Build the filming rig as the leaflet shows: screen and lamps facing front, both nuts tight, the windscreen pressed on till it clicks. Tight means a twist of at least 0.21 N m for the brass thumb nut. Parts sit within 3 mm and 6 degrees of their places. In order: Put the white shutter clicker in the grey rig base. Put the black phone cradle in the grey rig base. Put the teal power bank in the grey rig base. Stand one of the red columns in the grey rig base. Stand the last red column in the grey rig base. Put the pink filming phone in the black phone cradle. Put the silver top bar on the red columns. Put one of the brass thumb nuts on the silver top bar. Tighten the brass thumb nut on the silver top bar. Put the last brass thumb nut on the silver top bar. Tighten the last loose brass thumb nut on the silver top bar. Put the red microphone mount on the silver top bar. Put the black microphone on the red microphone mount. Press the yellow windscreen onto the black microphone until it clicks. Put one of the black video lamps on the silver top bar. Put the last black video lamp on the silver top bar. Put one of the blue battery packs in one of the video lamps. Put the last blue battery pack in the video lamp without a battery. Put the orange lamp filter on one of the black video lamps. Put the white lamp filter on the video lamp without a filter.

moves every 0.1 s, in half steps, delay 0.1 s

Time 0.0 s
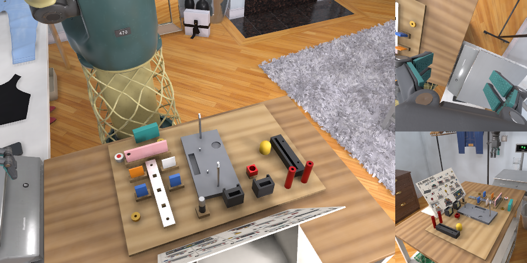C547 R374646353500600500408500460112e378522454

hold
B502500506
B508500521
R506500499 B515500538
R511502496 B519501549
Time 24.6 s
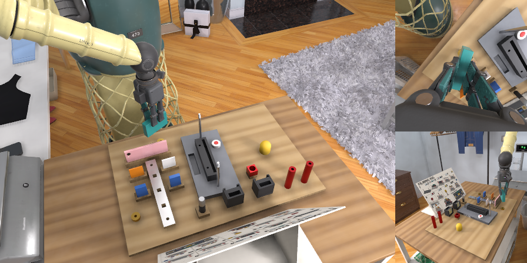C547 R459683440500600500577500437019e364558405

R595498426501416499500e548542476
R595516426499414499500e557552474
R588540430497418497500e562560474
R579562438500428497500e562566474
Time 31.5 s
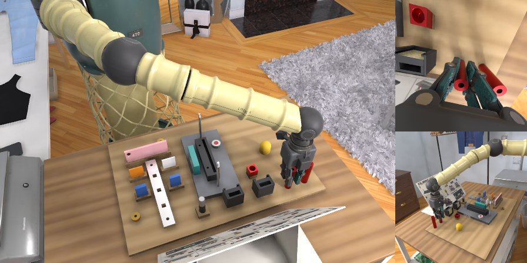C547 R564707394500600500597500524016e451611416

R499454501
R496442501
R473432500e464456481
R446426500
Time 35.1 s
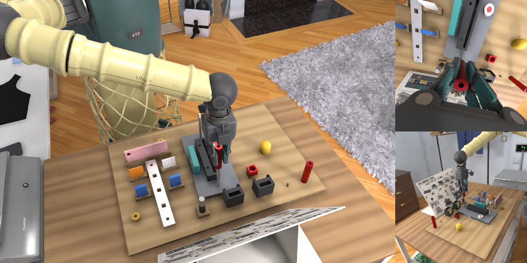C547 R508677393500600500597500524016e395578398

hold
hold
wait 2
R500520500
R500542500
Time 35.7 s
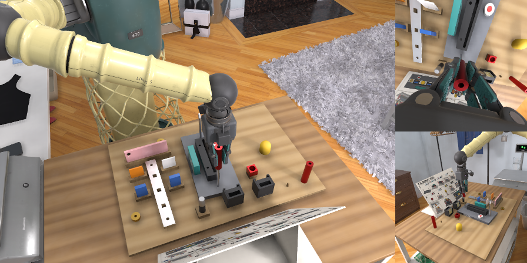C547 R508677393500600500597500524016e395579398

R500566500e509536489
R500580500
R500582500
R501572501
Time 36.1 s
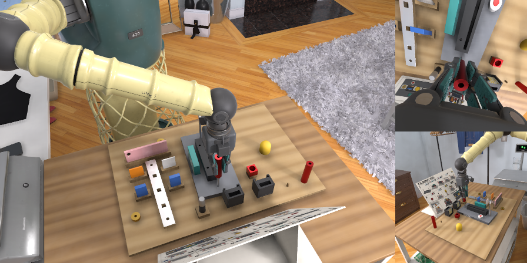C547 R508690393500600500597500524016e397585396

R500550500499498499500e507530493
R500528500
R500510500
hold
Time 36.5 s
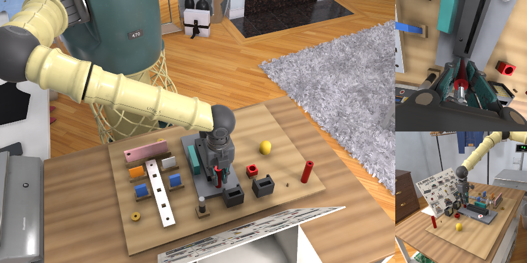C547 R508702393501600500597499525016e399591395

hold
hold
hold
hold
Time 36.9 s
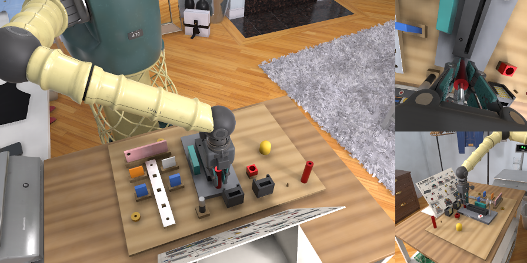C547 R508702393501600500597499525016e400591395

hold
R501498501
hold
hold
R501500501500500500515
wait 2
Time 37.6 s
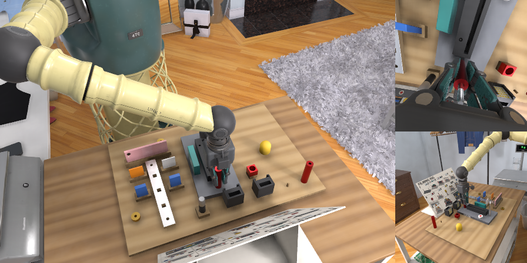C547 R508702393500600500597500525021e400591395

hold
R500488500
R500466500
R500434500
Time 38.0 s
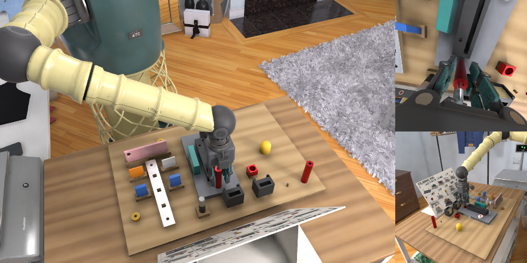C547 R508701393501600500597499525032e400590395

R499404501e478456509
R504396502e480456510
R510412502e491462511
R535442503501500501506e522478513
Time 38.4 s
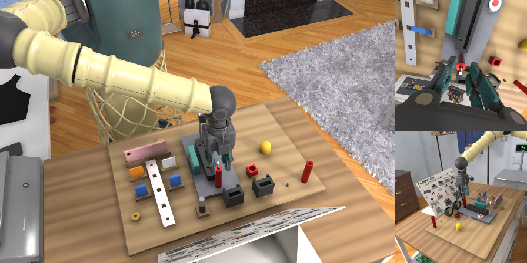C547 R509681393501600500597499525032e396580398

R573470507e564500515
R608494511e599516521
R625510512e617526530
R630518513e621538534
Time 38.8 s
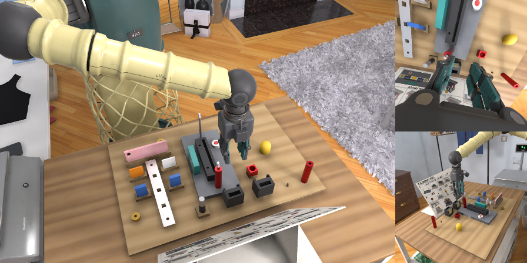C547 R526676395500600501597500525038e414582402

R630524513e621546540
R628528512e622552547
R630534510e621560555
R625536512e620566562
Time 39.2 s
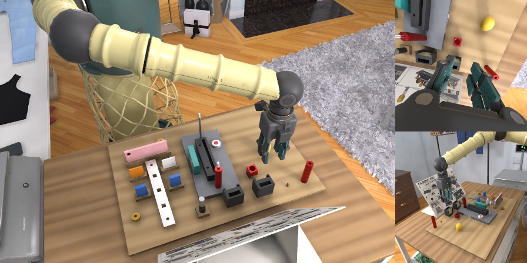C547 R553681397500600501597500525038e441594412

R620536511e616572571
R597534510
R565530507
R531520502
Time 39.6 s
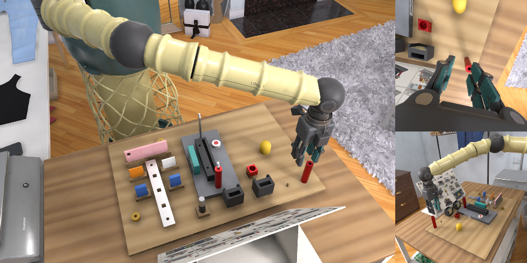C547 R574687399499600502597500525038e459605423

R510508499
hold
hold
hold
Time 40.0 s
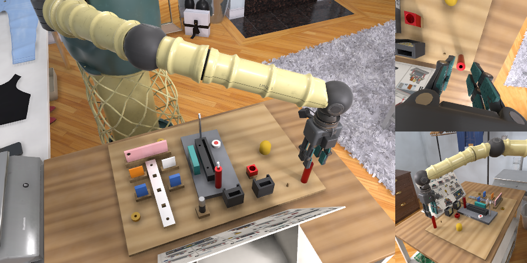C547 R578690400500600501597500525038e464609427

R499520499499502499500
R499542499
R500560500
R501564499
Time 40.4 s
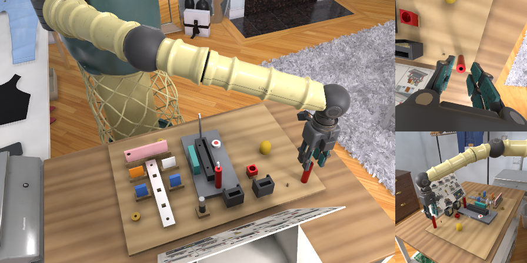C547 R578696399501600500597499524038e464612427

R500556500e503540500
R500540503
R499522501
R500504500499500499462
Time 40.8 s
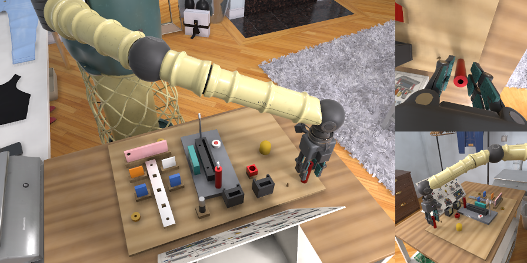C547 R578707399501600500597499524038e465619427

R500498500
hold
hold
R500498500
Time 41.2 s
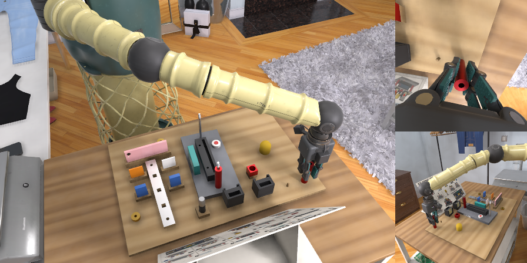C547 R578707399501600500597499524017e464618427

R500486500
R500472500
R500456500
R497452503
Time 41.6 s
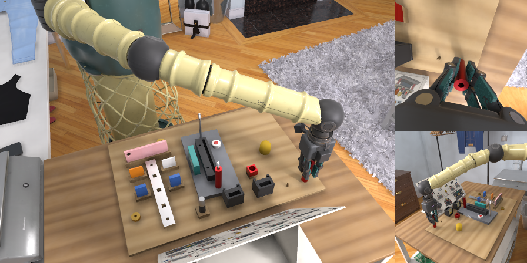C547 R578704399501600500597499524016e464617427

R484458509
R465464518
R436464533501500501500e435438451
R412458546e415424444
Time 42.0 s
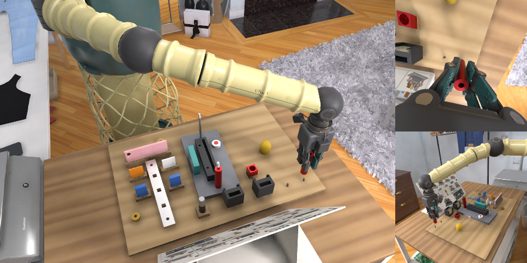C547 R575695401502600499597499524016e459607423

R401454554e405418448
R396456558e409422458
R395458559e410428465
R395460559e414434472
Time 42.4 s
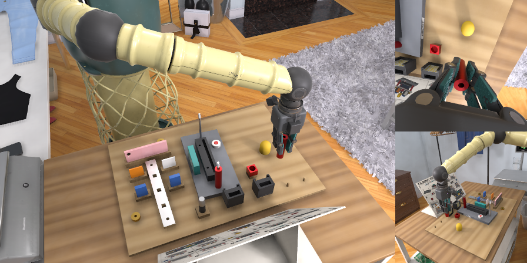C547 R555686412502600499597499524016e440590412

R395460559e416438478
R395460559e417442482
R395460559e419444487
R393462557e420448491
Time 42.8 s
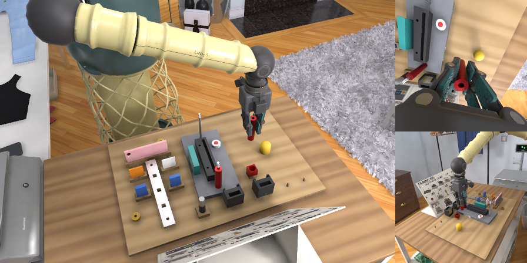C547 R533678425502600499597499524016e421576407

R393464557e420452494
R395466559e421456498
R400472556e425462500
R409478551503500503500e433470500
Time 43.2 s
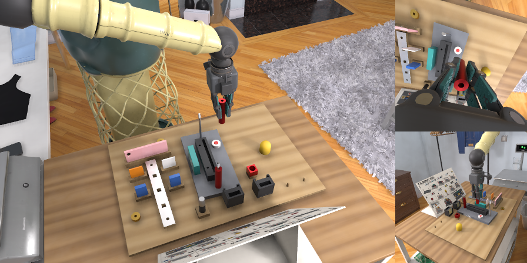C547 R510670437502600499597499524016e403564406

R434492537
R462504523
R484506512
hold
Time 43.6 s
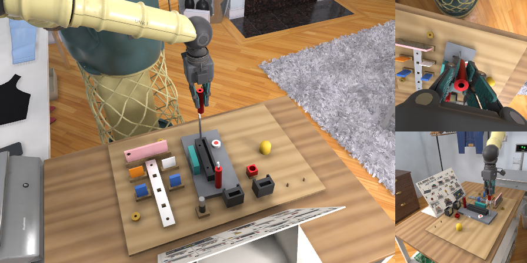C547 R495668445501600500597499524016e393560406

hold
hold
R500500500
R500504500
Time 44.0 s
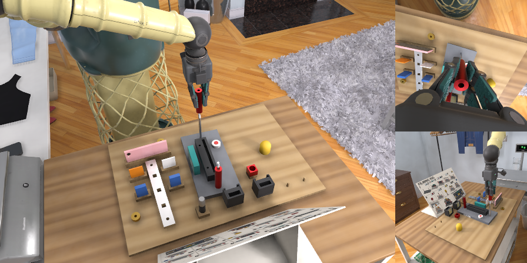C547 R495669446500600500597499524016e393560406

R499508501
R499510501
R500510500
R500508500
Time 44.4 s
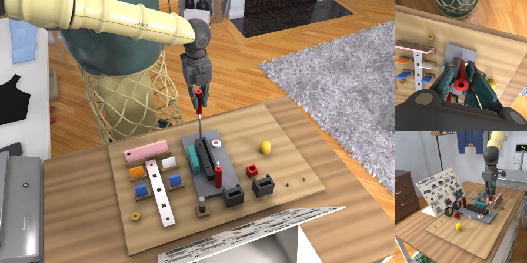C547 R494670446501600500597499524016e393560406

R500506500
R499508501
R501508501
R501508501
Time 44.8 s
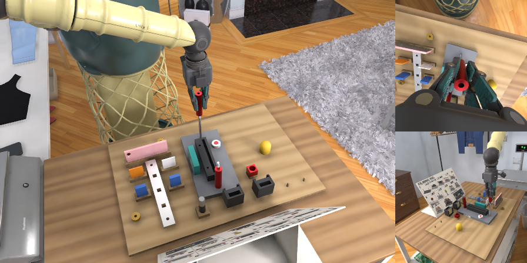C547 R494672446501600500597499524016e394561406

R500508500
R500510500
R500510500
R501508501e504510496
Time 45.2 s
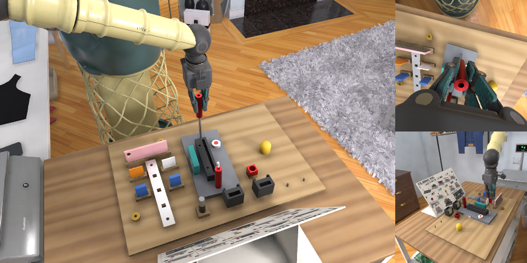C547 R494674446500600500597500524016e395561406

R500508503
R499508501
R500508500
hold
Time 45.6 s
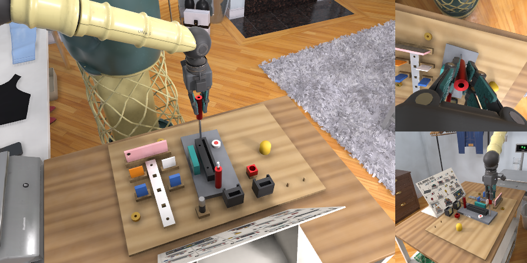C547 R494676446501600500597499524016e395563405

hold
R501506499
R502506496
R503506497
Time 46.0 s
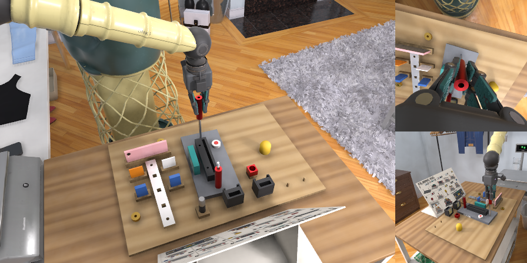C547 R494676446500600500597500524016e395563405

R504506502
hold
R500498506
R497498505
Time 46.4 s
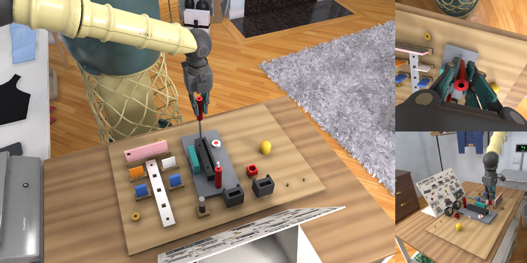C547 R495677446500600500597500524016e396563405

R496498504
R496498501
R497498497
R499498496
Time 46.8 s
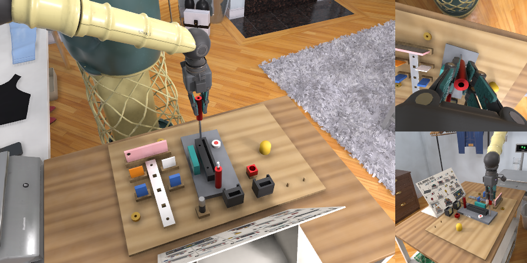C547 R494677446501600500597499524016e395563405

R502498496
R503500497
R501502501
R500502503
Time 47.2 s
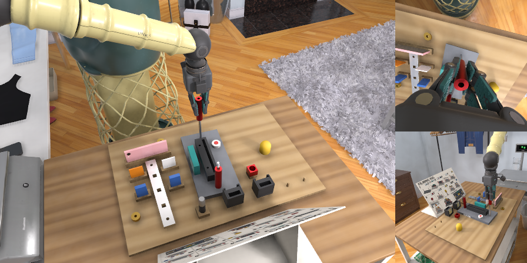C547 R494677445500600501597499524016e396563405

R500502503
hold
hold
hold
R500518500
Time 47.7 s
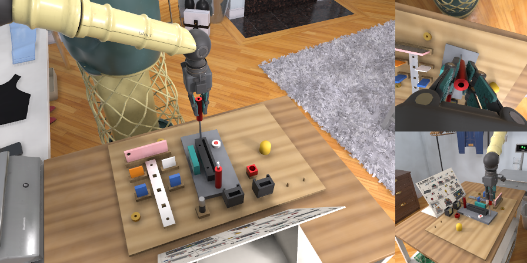C547 R494678446500600500597499524016e396563405

R500540500e515522492
R501564501e523536487
R501578501e529538488
R500580500e530540489
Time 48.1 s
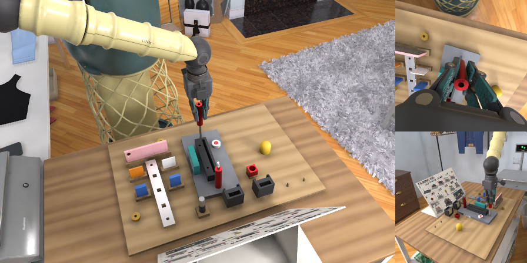C547 R495688446500600500597500524016e401570403

R500570500e526538490
R499548501e519526494
R500528500e511514498
Re504506499
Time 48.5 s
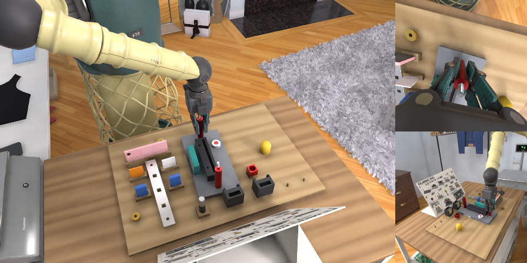C547 R494701446500600500597500524016e405576402

R500502500
hold
hold
R501500501500500500515
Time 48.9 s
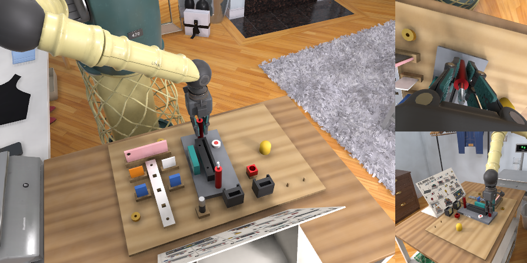C547 R494702446500600500597500524016e405576401

hold
hold
R500498500
R500494500
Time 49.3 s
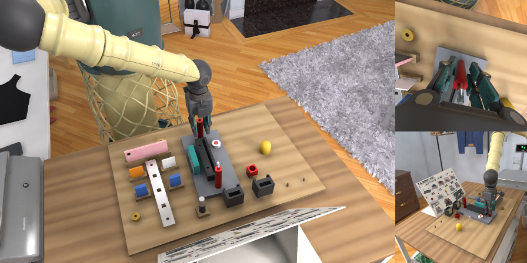C547 R495702446500600500597500524032e405576401

R500478500
R500454500
R499418501e467456511
R499394501e455450513
